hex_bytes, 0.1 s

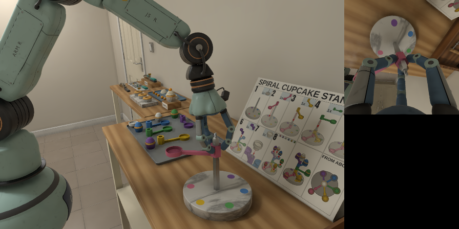R 89 301 583, 15 98 -16, 28 -19 -94, 22, tips 0 -20 146, 17 11 146, -15 8 147. Base. Camera 1344, -3 33 94, 100 8 0

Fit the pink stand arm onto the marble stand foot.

7FA7E185F7257C07DCF2D800800800800800800800800800800800800
